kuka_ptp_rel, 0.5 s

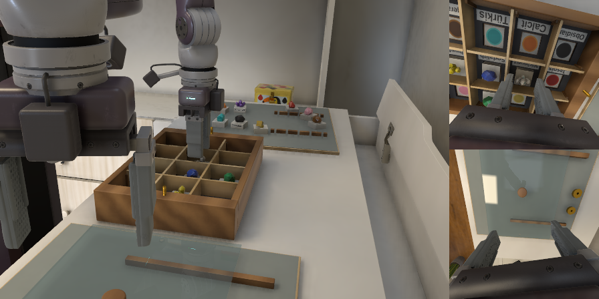R joints 46 46 17 96 0 21 28, 342 -480 171, 0 0 -100, 96 27 0, 94. L joints -40 34 68 66 0 12 40, 315 -25 71, 1 0 -100, 0 100 0, 40. Torso joints 822. Base. Camera 519 -747 361, -19 91 -37, 98 22 2

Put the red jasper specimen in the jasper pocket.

R: PTP_REL {A1 -0.07, A2 0.06, A3 -0.03, A4 -0.08, A5 -0.07, A6 0.07, A7 0.13}
L: PTP_REL {A1 9.33, A2 -10.04, A3 1.06, A4 8.77, A5 1.08, A6 0.60, A7 9.36}
